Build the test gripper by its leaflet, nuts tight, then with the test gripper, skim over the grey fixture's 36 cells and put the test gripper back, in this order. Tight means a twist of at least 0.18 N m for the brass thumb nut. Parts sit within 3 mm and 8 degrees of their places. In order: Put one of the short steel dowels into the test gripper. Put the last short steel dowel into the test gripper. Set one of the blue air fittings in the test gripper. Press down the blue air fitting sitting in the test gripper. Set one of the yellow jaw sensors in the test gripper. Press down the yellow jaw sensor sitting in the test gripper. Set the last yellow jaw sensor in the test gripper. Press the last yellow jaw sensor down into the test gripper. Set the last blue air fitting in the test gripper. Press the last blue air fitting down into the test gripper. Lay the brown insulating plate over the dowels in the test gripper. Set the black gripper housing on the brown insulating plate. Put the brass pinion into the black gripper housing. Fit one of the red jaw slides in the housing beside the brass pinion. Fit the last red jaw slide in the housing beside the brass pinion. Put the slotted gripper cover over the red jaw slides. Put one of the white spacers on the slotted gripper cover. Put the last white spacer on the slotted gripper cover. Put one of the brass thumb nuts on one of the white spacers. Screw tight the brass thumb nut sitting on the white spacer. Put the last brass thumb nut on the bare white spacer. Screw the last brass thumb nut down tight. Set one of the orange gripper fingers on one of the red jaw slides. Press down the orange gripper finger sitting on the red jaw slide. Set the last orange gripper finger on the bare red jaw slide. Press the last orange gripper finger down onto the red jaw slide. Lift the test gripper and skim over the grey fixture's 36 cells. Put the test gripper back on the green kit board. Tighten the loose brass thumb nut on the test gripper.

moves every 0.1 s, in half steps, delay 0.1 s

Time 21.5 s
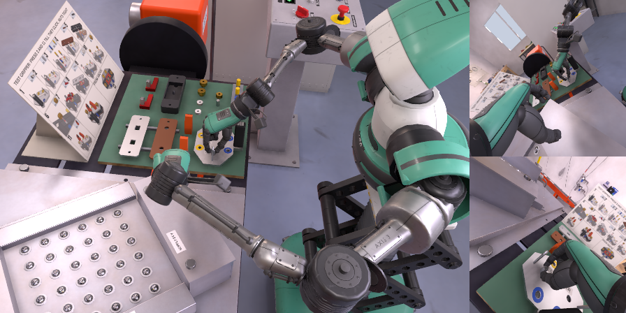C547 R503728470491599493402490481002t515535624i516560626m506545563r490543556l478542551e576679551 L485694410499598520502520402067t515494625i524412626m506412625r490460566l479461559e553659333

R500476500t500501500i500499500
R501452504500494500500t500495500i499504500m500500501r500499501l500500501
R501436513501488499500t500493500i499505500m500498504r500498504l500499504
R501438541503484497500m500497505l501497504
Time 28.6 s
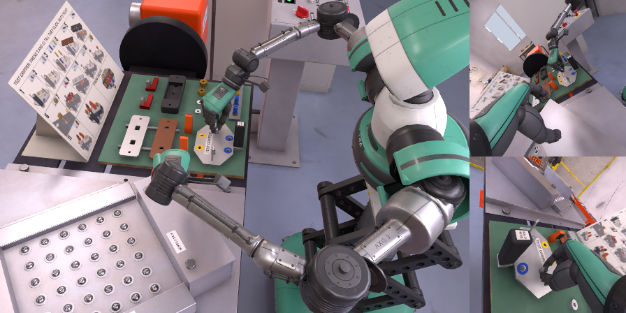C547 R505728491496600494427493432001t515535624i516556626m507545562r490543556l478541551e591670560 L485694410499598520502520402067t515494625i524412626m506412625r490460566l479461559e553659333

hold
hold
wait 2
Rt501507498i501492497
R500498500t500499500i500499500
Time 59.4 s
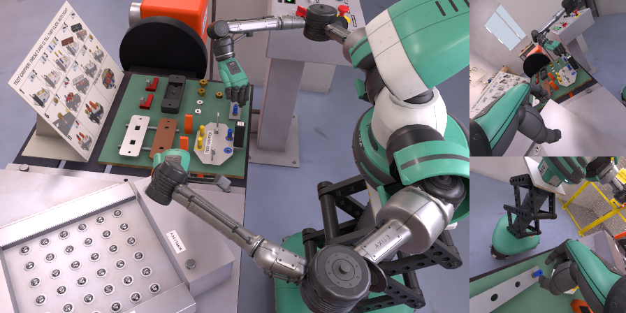C547 R520717513501600500556500417014t515526624i515567625m506544574r490540566l478539559e581670556 L485694410499598520502520402067t515494625i524412626m506412625r490460566l479461559e553659332

R499518499
R500528500500502500500
R500530500500504500500t500502500i499499500
R500526500t500504500i499497500
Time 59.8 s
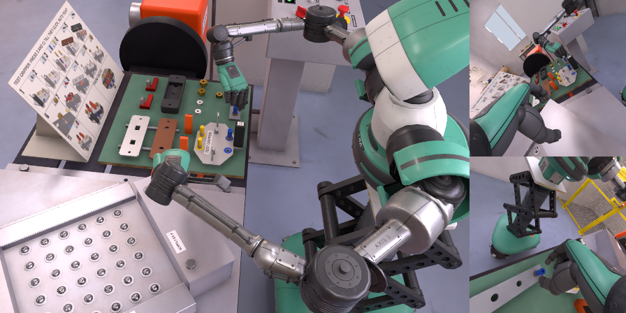C547 R520723513501600500555499416014t515526624i515567625m506544574r490540566l478539559e581671556 L485694410499598520502520402067t515494625i524412626m506412625r490460566l479461559e553659332

R500516500
R500508500t500504500i500496500m500500501
Rt500503500i500496500
Rt500503500i500496500
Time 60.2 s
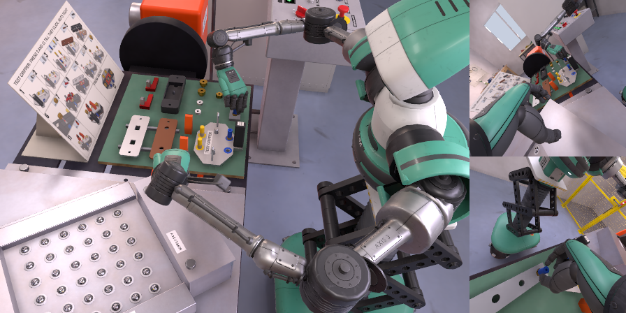C547 R520725513501600500554499416007t515531624i515563625m506544574r490540566l478539559e581672556 L485694410499598520502520402067t515494625i524412626m506412625r490460566l479461559e553659332

Rt500503500i500496500
Rt500503500i501496500
Rt500503500i501496500
Rt500499500i500499500
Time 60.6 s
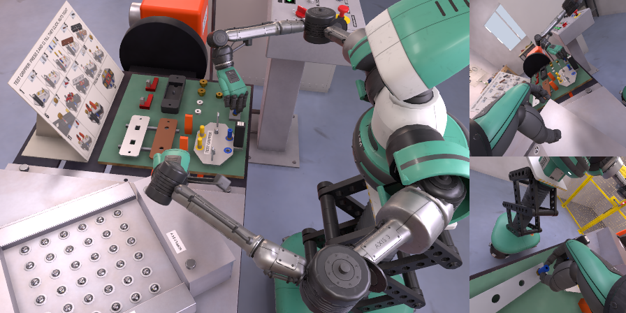C547 R520725513501600500554500416003t515533624i516560626m506544575r490540566l478539559e581672556 L485694410499598520502520402067t515494625i524412626m506412625r490460566l479461559e553659333

Rt500505498i500495498m500500499r500501499
Rt501510497i501491497m500500497r500500497l501501498
Rt502513496i502489496
R501498501m500500497r500500497l501501497
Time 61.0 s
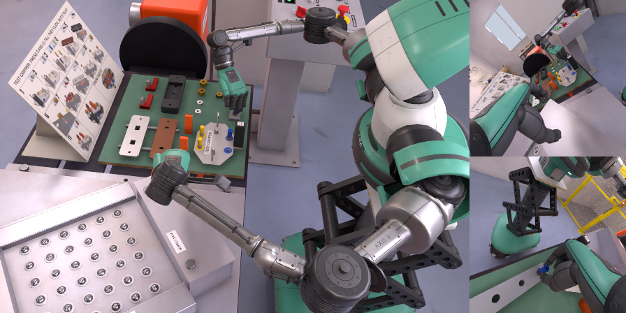C547 R520725513501600500554500416002t515534624i516558625m506544572r490540564l479540558e581672556 L485694410499598520502520402067t515494625i524412626m506412625r490460566l479461559e553659333

R501486501t501512496i502488496m500500497r500500497
R500470500m500500497l500500498
R501446499t501513496m500500497r500500497l500500498e501478504
R500422497m500500497l500500498
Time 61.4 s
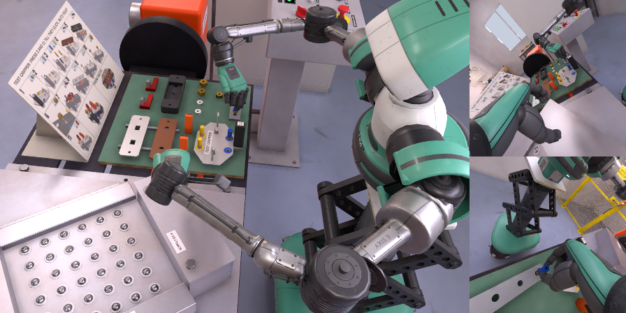C547 R520719513501600500554500416001t515535624i516558625m506544569r490540561l479540555e581670556 L485694410499598520502520402067t515494625i524412626m506412625r490460566l479461559e553659332

R499404490m500500497r500501497l500501498
R499402476m500500497l500501498
R493426445
R488456414m500500497r500501498l500501498
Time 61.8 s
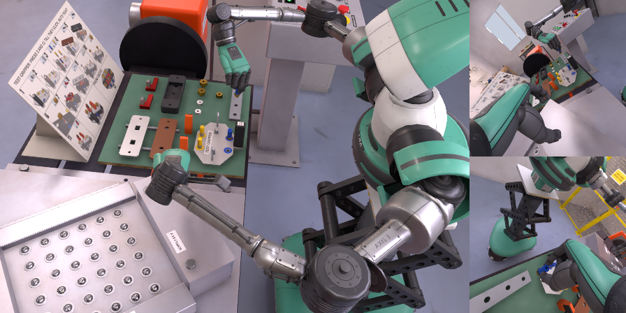C547 R519700508500600500554500416001t515535624i516558625m507544565r490541558l478541553e577666555 L485694410499598520502520402067t515494625i524412626m506412625r490460566l479461559e553659333

R485480394500498500500
R484494390e444502463
R485506391m500501499r500502499
R488520397
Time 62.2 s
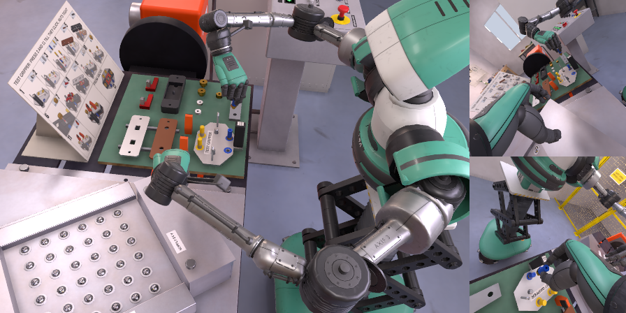C547 R516698485501600501555500417001t515535624i516558625m507544563r490542556l478542551e566667547 L485694410499598520502520402067t515494625i524412626m506412625r490460566l479461559e553659333

R490552422500498500500
R495582452
R497590477e500528494
R500578494
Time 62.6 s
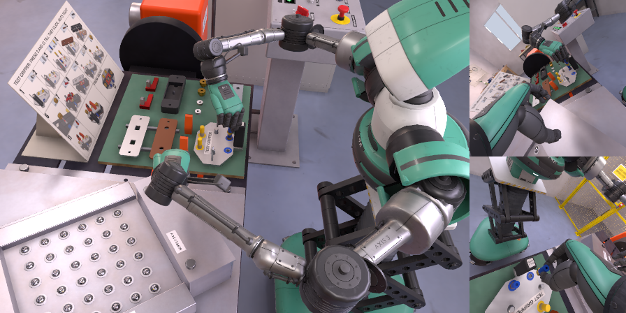C547 R514712472501600501556500417002t515535624i516558625m507545563r490543556l478542551e561673542 L485694410499598520502520402067t515494625i524412626m506412625r490460566l479461559e553659332

R500554503
R501534501499500501500
R500516500
hold
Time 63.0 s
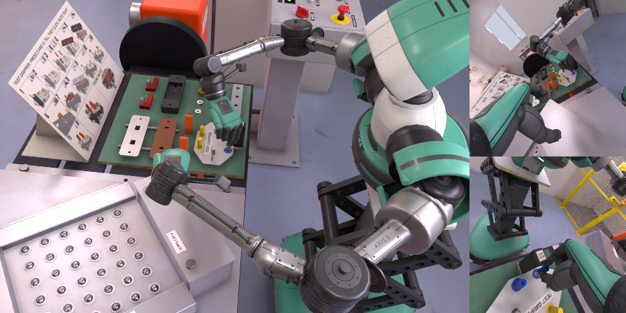C547 R514721473501600500556500417002t515535624i516558625m507545563r490543556l478542551e562676542 L485694410499598520502520402067t515494625i524412626m506412625r490460566l479461559e553659332

hold
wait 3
R500500500499502499500
R497502500497506494500
R496504501496508493500
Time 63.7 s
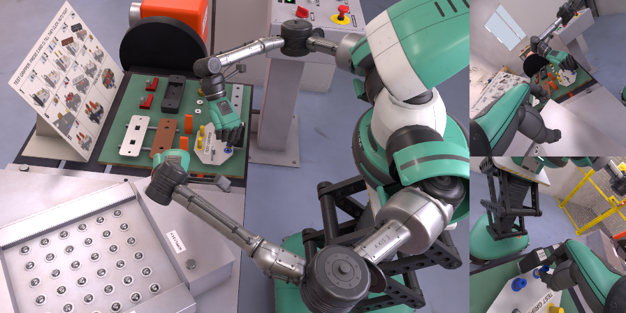C547 R514721472502600499554498416002t515535624i516558625m507545563r490543556l478542551e562676542 L485694410499598520502520402067t515494625i524412626m506412625r490460566l479461559e553659332

R496504501494508491500
R499502501497510492500
R499502501499508493500
R499506501499504496500
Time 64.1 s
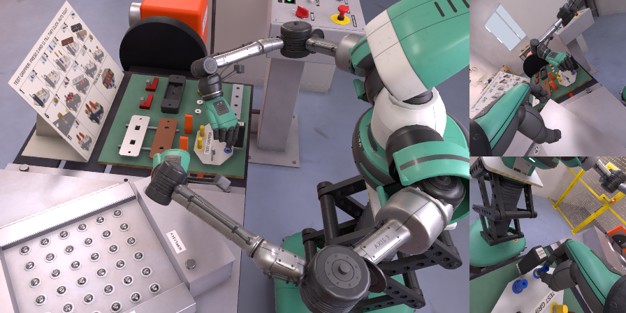C547 R514722473508600497548493413002t515535624i516558625m507545563r490543556l478542551e562677541 L485694410499598520502520402067t515494625i524412626m506412625r490460566l479461559e553659332

R500510500
R500512500
R500510500t503512496
R500506500
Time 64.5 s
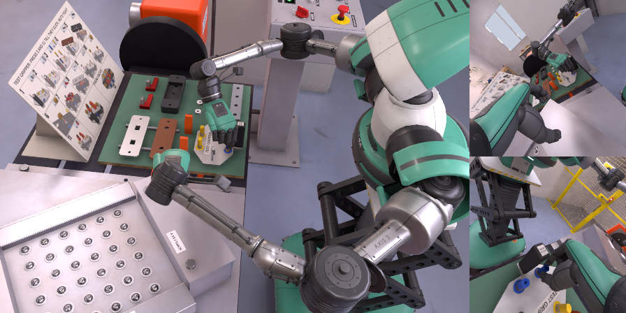C547 R513724473509600496548492413002t515535624i516558625m507545563r490543556l478542551e562678541 L485694410499598520502520402067t515494625i524412626m506412625r490460566l479461559e553659332

hold
hold
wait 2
Rt501506498i501494498
R501498499t499500500i500499500
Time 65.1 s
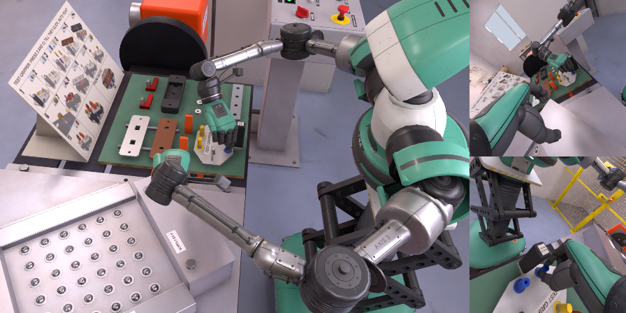C547 R513724473509600496548492413002t516535624i516558625m507545563r490543556l478542551e562678541 L485694410499598520502520402067t515494625i524412626m506412625r490460566l479461559e553659332

Rt500499500i500501500
R500498500t500499500i500502500
R501490501500498503500t501498500i500502500
R501480501501496504500t500498500i499503500
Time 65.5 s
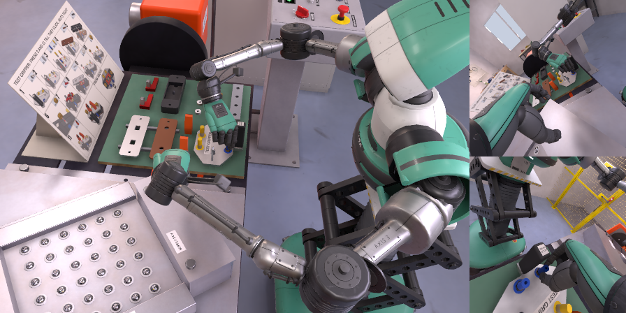C547 R513724473508600496549493413005t516532624i516560625m507545563r490543556l478542551e562678541 L485694410499598520502520402067t515494625i524412626m506412625r490460566l479461559e553659332

R499468504504494507500t500497500
R496466510504490510500i500503500m500500502r500499502l500499501
R493484516504490510500i500502500m500499506r500498506l501498505
R491508517504492507500i500502500m500499504r500499505l500499503
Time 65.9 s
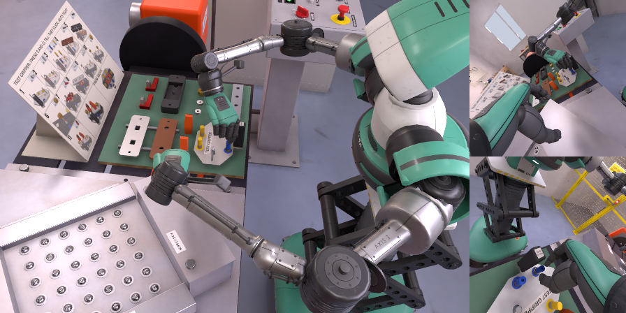C547 R512718475502600499554498416010t516530624i515564625m507545565r490542558l478541553e562676542 L485694410499598520502520402067t515494625i524412626m506412625r490460566l479461559e553659332

R494520511t499499500m500499507r500499503l501499505
R500522503m500501504r500498504l501499504
R500528503e503502500
R497534503m499500502l500500502
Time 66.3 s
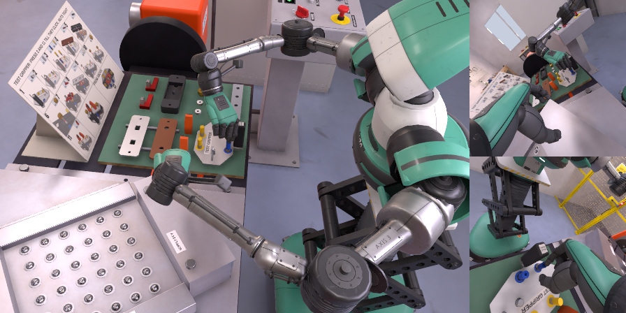C547 R512720475500600499556499417010t515529624i516563624m507545571r490540564l479539558e562676542 L485694409499598520502520402067t515494625i524412626m506412625r490460566l479461559e553659332

R499534504r500501501l500500501
R497532506i499503502r500501501
Ri499505502m500500501
Rm500500501
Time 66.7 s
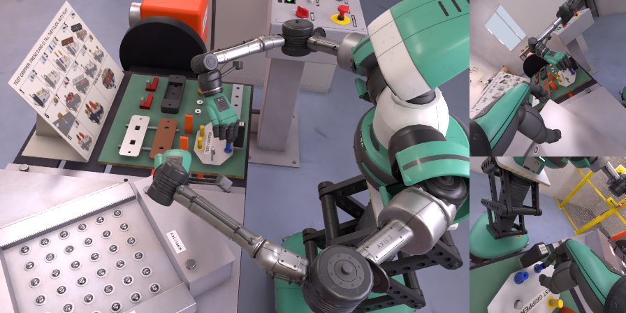C547 R512720475501600498556498417009t515529624i516562624m506544573r490540565l479539559e562676541 L485694409499598521502521402067t515494625i524412626m506412625r490460566l479461559e553659333

Ri498506502
Ri498507503
R499530507
R497520506i498508503
R496506507504502501500t500497500i498512502m500500501
R486486506504514501500t500491500i499519501r500500501
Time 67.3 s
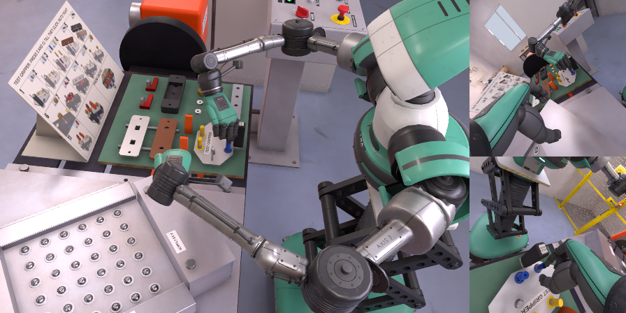C547 R512720476501600499556498417010t515529624i515563625m506544573r490540565l479539559e562675542 L485694410499598520502520402067t515494625i524412626m506412625r490460566l479461559e553659333

R476468504501528501500t500486500i499525500
R466464503501542501500t500483500i500519498
R456476504501552501500t500485500i501508499
R453490507500558500500i501501499
